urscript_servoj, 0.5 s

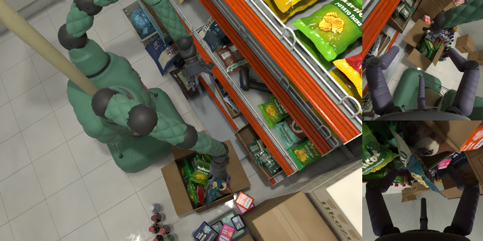R joints 55 58 54 40 91 -47 -32, 229 -583 326, -42 -43 -80, 82 -55 -13, 102. L joints -20 54 19 98 80 29 96, 410 -209 631, -12 -74 -67, -41 -58 71, 102. Torso joints 30. Camera 219 -735 1860, 2 34 -94, 85 -49 -17
servoj([0.9523, 1.0049, 0.9409, 0.6986, 1.5894, -0.8215, -0.5581]) # right
rq_move(0) # right
servoj([-0.3478, 0.9440, 0.3286, 1.7165, 1.3980, 0.5040, 1.6749]) # left
rq_move(0) # left
set_torso([0.030])

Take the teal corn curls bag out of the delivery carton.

servoj([0.9800, 1.0685, 0.9051, 0.6595, 1.5725, -0.8039, -0.5741]) # right
rq_move(100) # right
servoj([-0.3473, 0.9455, 0.3279, 1.7157, 1.3959, 0.5049, 1.6764]) # left
